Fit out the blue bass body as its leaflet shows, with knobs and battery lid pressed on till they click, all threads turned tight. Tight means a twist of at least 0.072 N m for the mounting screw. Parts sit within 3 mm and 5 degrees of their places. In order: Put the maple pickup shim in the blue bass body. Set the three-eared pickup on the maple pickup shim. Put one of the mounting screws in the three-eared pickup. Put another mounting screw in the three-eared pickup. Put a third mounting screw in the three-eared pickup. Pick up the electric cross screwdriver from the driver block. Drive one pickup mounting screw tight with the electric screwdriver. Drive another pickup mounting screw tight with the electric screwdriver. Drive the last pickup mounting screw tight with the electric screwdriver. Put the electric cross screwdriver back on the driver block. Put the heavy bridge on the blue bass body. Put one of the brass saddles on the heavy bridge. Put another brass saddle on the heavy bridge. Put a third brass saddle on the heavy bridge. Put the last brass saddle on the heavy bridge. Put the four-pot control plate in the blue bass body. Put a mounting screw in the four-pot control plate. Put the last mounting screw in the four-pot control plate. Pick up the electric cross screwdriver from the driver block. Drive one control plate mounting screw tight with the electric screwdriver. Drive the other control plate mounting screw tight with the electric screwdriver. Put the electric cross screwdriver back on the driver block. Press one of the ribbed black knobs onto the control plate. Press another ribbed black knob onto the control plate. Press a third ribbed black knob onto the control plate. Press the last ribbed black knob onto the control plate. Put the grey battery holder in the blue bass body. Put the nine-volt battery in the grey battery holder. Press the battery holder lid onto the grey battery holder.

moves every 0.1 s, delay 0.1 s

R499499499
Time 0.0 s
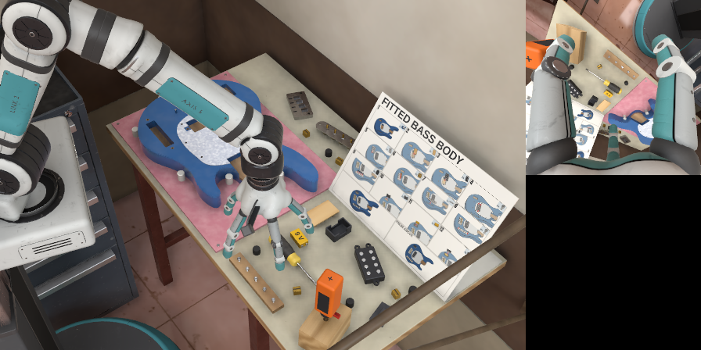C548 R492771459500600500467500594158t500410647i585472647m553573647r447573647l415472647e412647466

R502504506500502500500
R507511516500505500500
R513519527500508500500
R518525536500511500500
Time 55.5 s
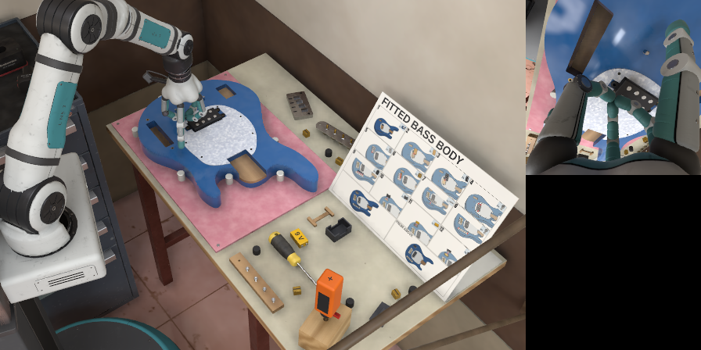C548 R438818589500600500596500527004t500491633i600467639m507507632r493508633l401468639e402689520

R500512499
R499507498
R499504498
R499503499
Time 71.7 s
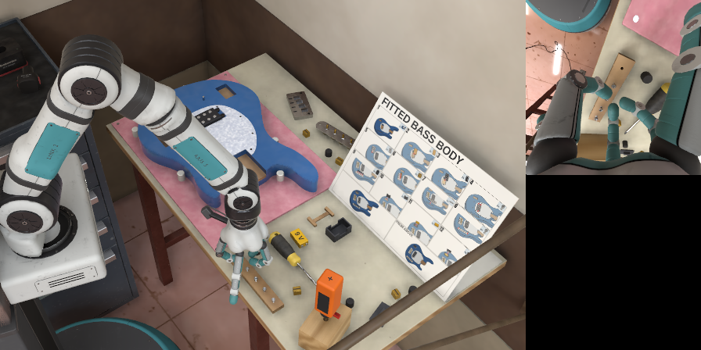C548 R481827479500600500599500510018t500483632i613464629m510514633r490514633l387463629e422681473

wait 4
R499499500
hold
hold
hold
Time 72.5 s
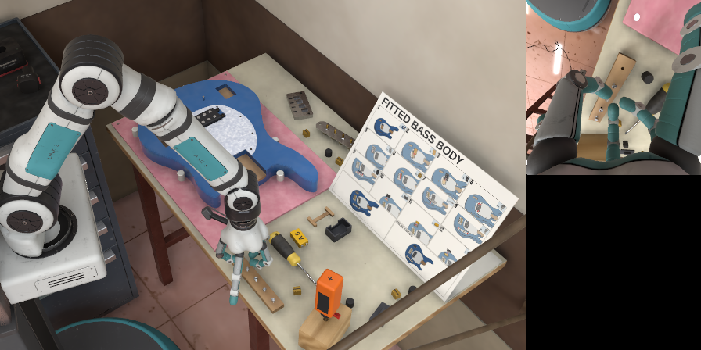C548 R481827479500600500599500510018t500483632i613464629m510514633r490514633l387463629e422681473

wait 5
R500506500
R500513500
R500515500501500500500
R499512499
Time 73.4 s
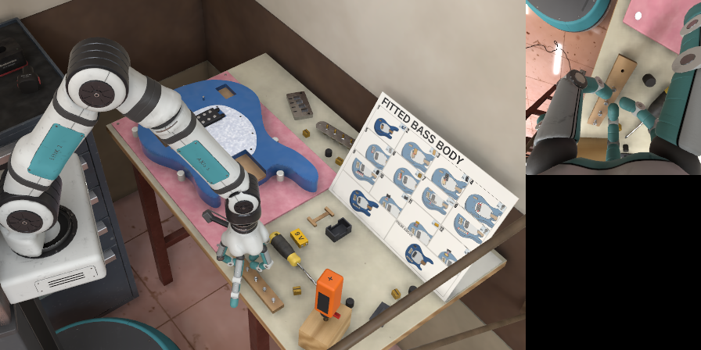C548 R481832479500600500599500510018t500483632i613464629m510514633r490514633l387463629e425684474

R499510499
R499509499
hold
R500501500
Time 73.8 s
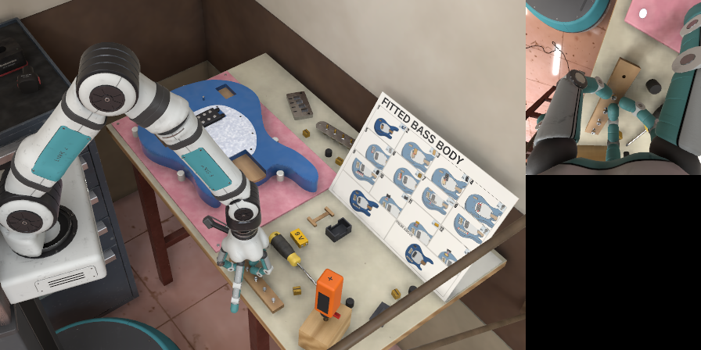C548 R481835479500600500599500510018t500483632i613464629m510514633r490514633l387463629e428686474

hold
hold
Rt500501500m499498499r501498499
Rt500505500m497495499r503496499
Rr503496500
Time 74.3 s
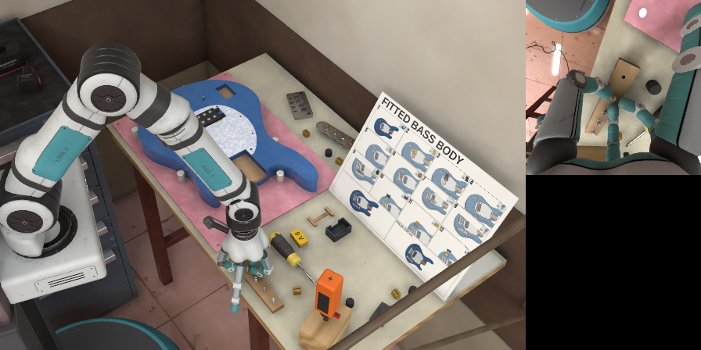C548 R481835479500600500599500510013t500486632i613464629m509511633r491512632l387463629e428686474

R499499499t500505500m497496500r503496500
Rt500505500m497496500r503496500
Rt500505500m497496500r503496500
Rt500505500m496496500r504496500
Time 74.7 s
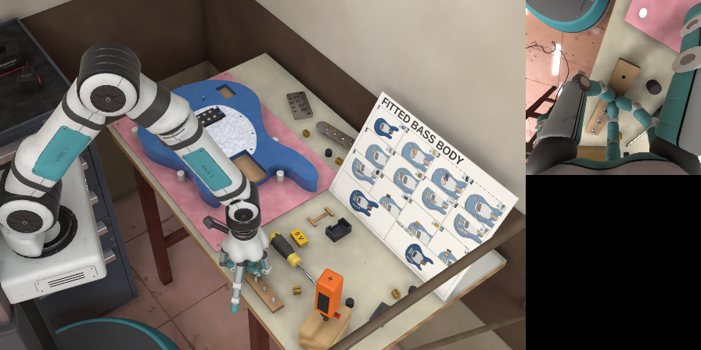C548 R481835479500600500599500510004t500491633i613464629m507508634r493508634l387463629e428686474

Rt500501499i500500501m498499498r502499498
Rt500502497i497501503m497498496r502498496l505502504
Ri495502505l506502505
Ri494502505m498499498l506502505
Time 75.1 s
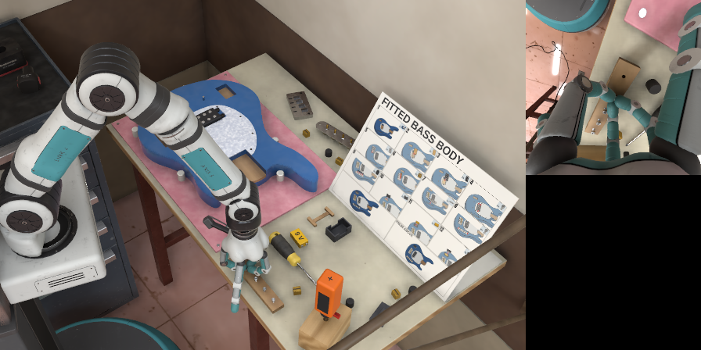C548 R481835479500600500599500510004t500491632i611464631m507507632r493508632l391464632e428686474

Ri494502505r503499499l505502504
Ri494502505l505502504
Ri494502505l505502504
Ri495501504l505502504
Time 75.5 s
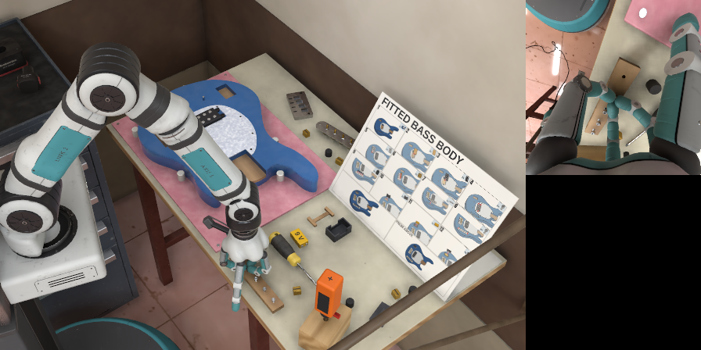C548 R481835479500600500599500510004t500491632i604467637m507507632r493508632l397466637e428686474

R500499498i498501502l505502503
R500498498i500500499l504501503
R499496499i503499498r502498499
R499494499r502498498
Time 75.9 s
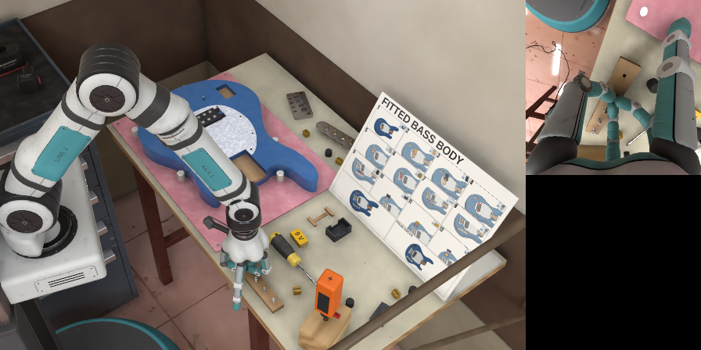C548 R481834479500600500599500510004t500491632i601467639m507508632r493508633l401468640e428685474

R499491499l500500499
R499483500i503499497l499500499
R499476503
R497473516l499500500
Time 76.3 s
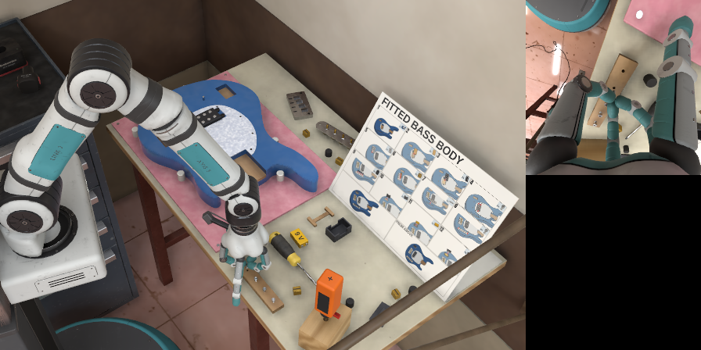C548 R481828479500600500599500510004t500491632i602467638m507507632r493508633l401468640e423682473

R494474531
R492480543
R491488549
R491494550i504499497l501500501
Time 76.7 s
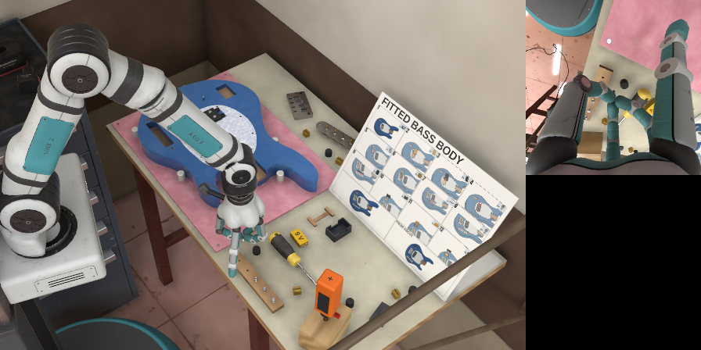C548 R478819500500600500599500510004t500491632i601468639m507507632r493508633l401468640e415678480

R491496550
R492496550l501500500
R491496550l499500499
R491497550l499500499
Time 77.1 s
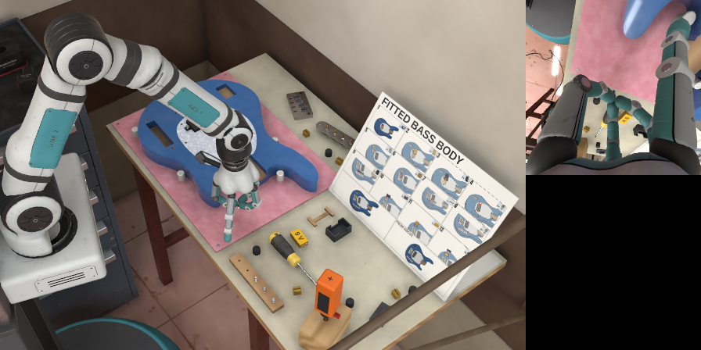C548 R475818519500600500599500510004t500491632i602467639m507507632r493508633l402468640e414679488

R491497550l501500500
R492496550
R491496550
R491496550
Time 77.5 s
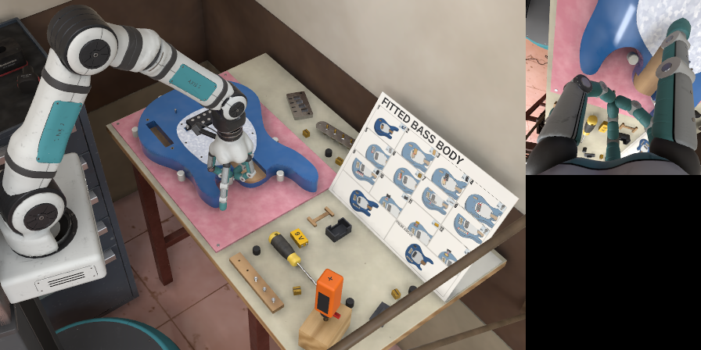C548 R471817542500600500599500510004t500491632i602467639m507507632r493508633l403468641e414682498

R491496549
R492496549
R492496549
R491496550
